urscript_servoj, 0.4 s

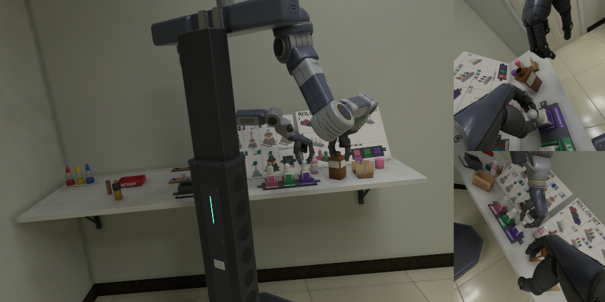R joints -59 -40 67 105 72 -73 -71, 304 -275 141, 0 0 -100, 49 87 0, 49, tips 15 15 124, 24 79 126, 7 79 125, -10 40 66, -22 39 59. L joints 22 24 -95 90 3 -57 37, 342 -106 99, 0 -1 -100, -73 68 0, 18, tips 15 -29 125, 24 -61 126, 6 -62 125, -10 -42 56, -22 -42 51. Torso joints 750. Base. Camera -987 -716 532, 77 59 -24, 58 -80 -12
servoj([-1.0216, -0.7067, 1.1643, 1.8352, 1.2482, -1.2683, -1.2392]) # right
rq_move(124) # right
set_thumb([0.015, 0.015, 0.124]) # right
set_index([0.024, 0.079, 0.126]) # right
set_middle([0.007, 0.079, 0.125]) # right
set_ring([-0.010, 0.040, 0.066]) # right
set_little([-0.022, 0.039, 0.059]) # right
servoj([0.3764, 0.4259, -1.6628, 1.5765, 0.0509, -0.9887, 0.6538]) # left
rq_move(207) # left
set_thumb([0.015, -0.029, 0.125]) # left
set_index([0.024, -0.061, 0.126]) # left
set_middle([0.006, -0.062, 0.125]) # left
set_ring([-0.010, -0.042, 0.056]) # left
set_little([-0.022, -0.042, 0.051]) # left
set_torso([0.750])
set_base([0.000, 0.000, 0.0000])

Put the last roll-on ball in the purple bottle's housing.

set_index([0.024, 0.078, 0.126]) # right
set_ring([-0.010, 0.040, 0.065]) # right
set_little([-0.021, 0.039, 0.059]) # right
servoj([0.3710, 0.4200, -1.6564, 1.5745, 0.0403, -0.9950, 0.6646]) # left
rq_move(189) # left
set_thumb([0.015, -0.024, 0.125]) # left
set_index([0.024, -0.065, 0.126]) # left
set_middle([0.006, -0.067, 0.125]) # left
set_ring([-0.011, -0.043, 0.056]) # left
